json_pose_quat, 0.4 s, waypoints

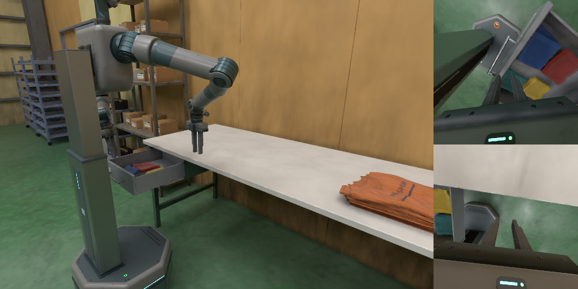R 354 -323 903, 0 0 -100, 0 -100 0, 34. L 88 158 827, 7 -28 -96, 77 62 -13, 27. Base. Camera -511 -1357 1356, 67 68 -30, 71 -70 -1
{"right": {"position": [0.354, -0.323, 0.903], "rotation": [0.001, 1.000, 0.002, -0.001], "gripper": 0.034}, "left": {"position": [0.088, 0.158, 0.827], "rotation": [0.091, 0.420, 0.896, -0.113], "gripper": 0.027}, "base": [0.000, 0.000, 0.000]}

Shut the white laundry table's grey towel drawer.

{"left": {"position": [0.046, 0.156, 0.817], "rotation": [0.078, 0.560, 0.824, -0.041], "gripper": 0.024}}
